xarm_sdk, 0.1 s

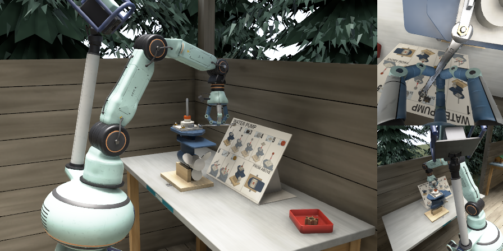R 459 30 983, -8 -16 -98, 40 90 -18, 7, tips 0 -19 133, 6 5 133, -6 5 133. Base. Camera -430 -1376 1313, 46 87 -20, 88 -47 0
arm.set_servo_cartesian([459.2, 29.8, 982.5, -169.7, -0.1, 155.7])
arm.set_gripper_position(41)
arm.move_thumb(0.0, -18.8, 133.2)
arm.move_index(6.2, 5.0, 132.7)
arm.move_middle(-5.9, 4.5, 133.0)
base.move(0.0, 0.0, 0.0)

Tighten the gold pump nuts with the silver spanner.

arm.set_servo_cartesian([452.4, 15.5, 984.3, -175.7, -0.1, 145.3])
arm.set_gripper_position(0)
arm.move_thumb(0.0, -14.8, 130.8)
arm.move_index(1.7, 0.9, 129.3)
arm.move_middle(-1.4, 0.6, 129.2)
base.move(0.1, 0.0, 0.0)
